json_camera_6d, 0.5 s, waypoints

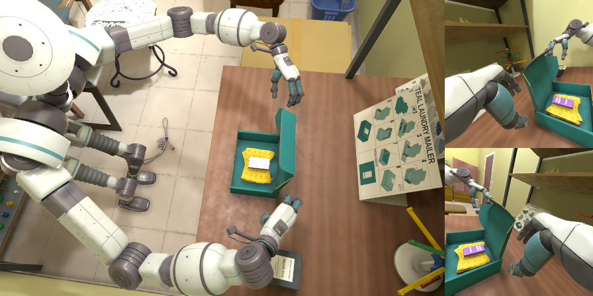R 184 200 887, 12 -6 99, 76 -63 -13, 65, tips 21 15 154, 30 101 154, 6 101 154. L 245 -202 1073, -2 80 60, -60 -49 63, 66, tips 21 -15 153, 30 -101 154, 6 -102 155. Base. Camera 1881, -3 -42 -91
{"right": {"position": [0.184, 0.200, 0.887], "rotation": [-0.634, -0.772, 0.034, 0.763, -0.633, -0.131], "gripper": 0.065, "thumb": [0.021, 0.015, 0.154], "index": [0.030, 0.101, 0.154], "middle": [0.006, 0.101, 0.154]}, "left": {"position": [0.245, -0.202, 1.073], "rotation": [-0.801, 0.343, -0.491, -0.599, -0.489, 0.635], "gripper": 0.066, "thumb": [0.021, -0.015, 0.153], "index": [0.030, -0.101, 0.154], "middle": [0.006, -0.102, 0.155]}, "base": [0.000, 0.000, 0.000]}

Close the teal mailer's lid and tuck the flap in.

{"right": {"position": [0.224, 0.163, 0.902], "rotation": [-0.479, -0.870, -0.115, 0.878, -0.474, -0.068], "gripper": 0.065, "thumb": [0.021, 0.016, 0.154], "index": [0.030, 0.101, 0.154], "middle": [0.006, 0.100, 0.154]}, "left": {"position": [0.275, -0.157, 1.051], "rotation": [-0.666, 0.333, -0.668, -0.731, -0.470, 0.495], "gripper": 0.067, "thumb": [0.021, -0.015, 0.153], "index": [0.030, -0.101, 0.154], "middle": [0.006, -0.102, 0.155]}, "base": [0.000, 0.000, 0.000]}
